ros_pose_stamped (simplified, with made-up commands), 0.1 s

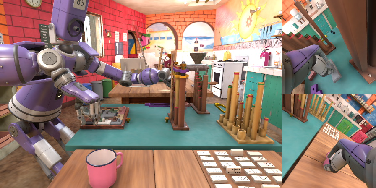R 426 -303 912, 0 0 -100, 99 14 0, 14, tips 15 26 124, 15 67 126, 6 43 74, -10 40 66. L 677 338 809, 0 0 -100, -99 -17 0, 3, tips 15 -34 124, 16 -59 126, 6 -44 65, -10 -42 58. Base. Camera 749 -771 1128, -28 93 -22, 96 29 -1
right_pose: {position: {x: 0.4259, y: -0.3030, z: 0.9118}, orientation: {x: 0.657, y: 0.754, z: 0.000, w: 0.002}}
right_gripper: {position: 0.0140}
right_thumb: {thumb_x: 0.0146, thumb_y: 0.0262, thumb_z: 0.1243}
right_index: {index_x: 0.0154, index_y: 0.0675, index_z: 0.1257}
right_middle: {middle_x: 0.0064, middle_y: 0.0430, middle_z: 0.0740}
right_ring: {ring_x: -0.0099, ring_y: 0.0401, ring_z: 0.0660}
left_pose: {position: {x: 0.6773, y: 0.3383, z: 0.8089}, orientation: {x: 0.765, y: -0.644, z: 0.000, w: 0.002}}
left_gripper: {position: 0.0027}
left_thumb: {thumb_x: 0.0151, thumb_y: -0.0339, thumb_z: 0.1244}
left_index: {index_x: 0.0156, index_y: -0.0589, index_z: 0.1256}
left_middle: {middle_x: 0.0063, middle_y: -0.0442, middle_z: 0.0654}
left_ring: {ring_x: -0.0103, ring_y: -0.0421, ring_z: 0.0583}
base: {forward: 0.0000, left: 0.0000, turn_left: 0.000}

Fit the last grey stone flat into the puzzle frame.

right_pose: {position: {x: 0.4255, y: -0.3032, z: 0.9120}, orientation: {x: 0.657, y: 0.754, z: 0.000, w: 0.002}}
right_gripper: {position: 0.0139}
right_thumb: {thumb_x: 0.0147, thumb_y: 0.0261, thumb_z: 0.1243}
right_index: {index_x: 0.0153, index_y: 0.0673, index_z: 0.1257}
right_middle: {middle_x: 0.0062, middle_y: 0.0433, middle_z: 0.0737}
right_ring: {ring_x: -0.0099, ring_y: 0.0407, ring_z: 0.0653}
left_pose: {position: {x: 0.6590, y: 0.3460, z: 0.8532}, orientation: {x: 0.755, y: -0.656, z: 0.001, w: 0.000}}
left_gripper: {position: 0.0001}
left_thumb: {thumb_x: 0.0159, thumb_y: -0.0406, thumb_z: 0.1222}
left_index: {index_x: 0.0172, index_y: -0.0525, index_z: 0.1238}
left_middle: {middle_x: 0.0062, middle_y: -0.0442, middle_z: 0.0660}
left_ring: {ring_x: -0.0102, ring_y: -0.0413, ring_z: 0.0579}
